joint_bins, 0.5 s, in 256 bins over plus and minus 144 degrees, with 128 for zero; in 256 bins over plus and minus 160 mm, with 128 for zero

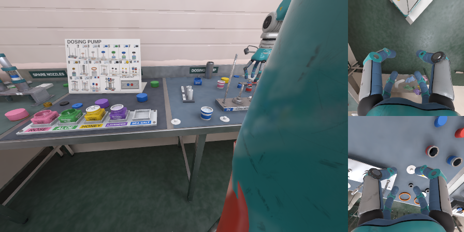R joints 40 116 -100 74 -37 49 -73, 142 -782 109, 1 -1 -100, -95 -30 -1, 53, tips 0 -33 123, 33 0 123, 0 33 123, -33 0 124. L joints 73 64 -76 132 -97 82 -97, 333 218 136, 1 0 -100, -100 1 -1, 59, tips 0 36 123, 36 0 123, 0 -36 123, -36 0 123. Torso joints 488. Base. Head -54 34. Camera 127 -72 277, 48 -67 -57, -81 -58 0

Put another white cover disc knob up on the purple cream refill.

126 125 124 126 135 125 124 107 128 128 128 128 128 128 128 128 128 128 128 128 128 128 128 128 128 128 128 121 128 128 128 128 128 128 128 128 128 128 128 128 128 128 128 128 128 128
